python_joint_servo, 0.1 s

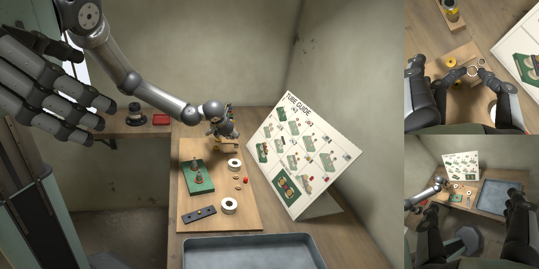R joints 95 58 -55 137 -64 11 -138, 440 -47 571, 35 71 -61, 82 -55 -17, 126, tips 0 -75 145, 23 74 147, 0 74 147, -23 74 147. L joints -16 35 2 100 41 -85 146, 370 616 86, 1 61 -79, 100 -2 1, 18, tips 0 20 145, 23 -87 140, 0 -16 147, -23 -89 139. Torso joints 924. Base. Camera 707 -227 695, -40 73 -56, 87 49 3
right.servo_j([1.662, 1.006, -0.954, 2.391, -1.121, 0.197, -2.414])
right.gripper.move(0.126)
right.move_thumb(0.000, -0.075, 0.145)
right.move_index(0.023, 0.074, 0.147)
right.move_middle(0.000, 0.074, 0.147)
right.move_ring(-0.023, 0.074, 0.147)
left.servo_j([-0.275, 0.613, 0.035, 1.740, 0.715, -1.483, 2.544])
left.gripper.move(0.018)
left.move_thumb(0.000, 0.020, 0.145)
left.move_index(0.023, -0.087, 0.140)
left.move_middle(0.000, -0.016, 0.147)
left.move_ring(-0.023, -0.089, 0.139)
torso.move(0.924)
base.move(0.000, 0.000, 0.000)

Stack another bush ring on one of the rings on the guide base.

right.servo_j([1.663, 1.007, -0.953, 2.392, -1.122, 0.197, -2.413])
left.servo_j([-0.405, 0.642, 0.058, 1.946, 0.718, -1.497, 2.471])
left.gripper.move(0.002)
left.move_thumb(0.000, 0.014, 0.143)
left.move_index(0.023, -0.082, 0.143)
left.move_middle(0.000, -0.006, 0.143)
left.move_ring(-0.023, -0.086, 0.141)
